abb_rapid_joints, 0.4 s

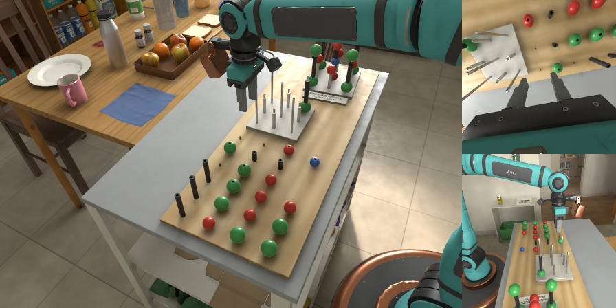R joints 15 1 102 0 78 -15, 638 -158 156, -1 0 -100, 0 100 0, 46. Camera 288 502 689, 39 -61 -69, -88 -47 -7
MoveAbsJ [15.2,0.6,101.7,-0.3,77.9,-15.1], vmax, fine, tool0;
g_MoveTo 46.0;

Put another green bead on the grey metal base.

MoveAbsJ [9.6,3.5,105.7,0.1,70.9,-9.5], vmax, fine, tool0;
